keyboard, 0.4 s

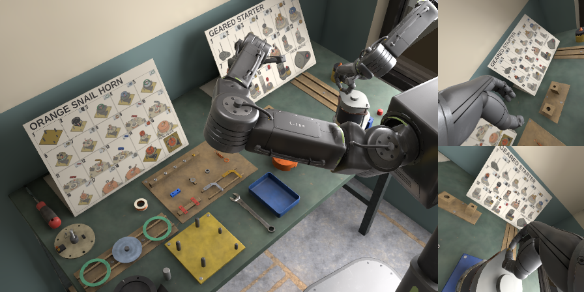R 365 981 1110, 2 100 1, -43 0 90, 0, tips 15 30 90, 15 48 93, 5 38 53, -9 35 48, -18 35 43. L 65 892 1052, 0 100 0, 25 0 -97, 37, tips 13 -14 105, 20 -64 105, 6 -64 106, -8 -34 55, -18 -32 50. Base. Camera 1164, -1 74 67, 100 1 0

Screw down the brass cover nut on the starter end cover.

R> w1 q12 z2 thumb 0 -9 4 index -3 14 7 ring 0 -1 1 L> x1
